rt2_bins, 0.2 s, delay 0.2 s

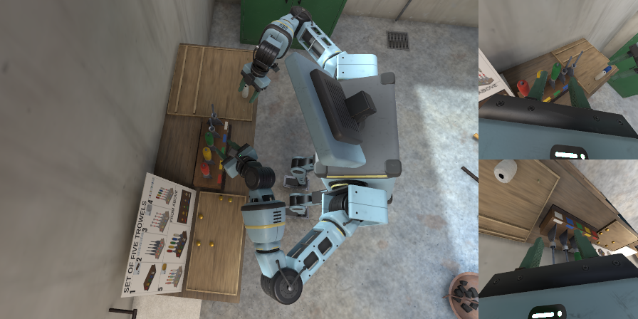R 438 -194 241, 29 30 -91, -72 69 -1, 60. L 493 86 343, 60 -60 -53, -70 -71 1, 42. Base. Camera 425 428 1282, 1 -31 -95, -99 -11 2

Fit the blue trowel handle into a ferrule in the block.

0 128 94 113 128 128 128 117 128 128 128 128 128 128 158 128 128 128
